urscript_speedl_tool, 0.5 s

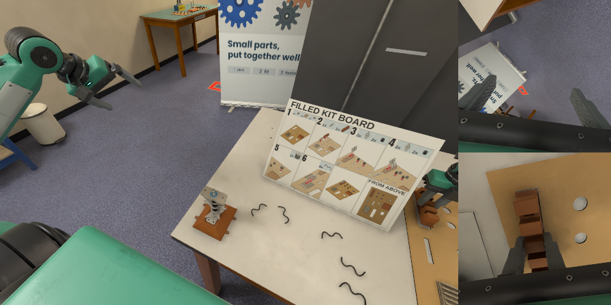R 640 563 344, 0 100 -1, 90 0 -44, 27. L -318 288 542, 33 76 56, -83 51 -21, 110. Base. Camera 1383, 0 70 72, 100 0 0

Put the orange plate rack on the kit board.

speedl(in_tool([0.001, 0.000, 0.021, 0.00, 0.00, 0.00]), a=5) # right
rq_move(255) # right
speedl(in_tool([0.000, 0.000, 0.000, 0.00, 0.00, 0.00]), a=5) # left
rq_move(0) # left
set_base([0.000, 0.000, 0.000])
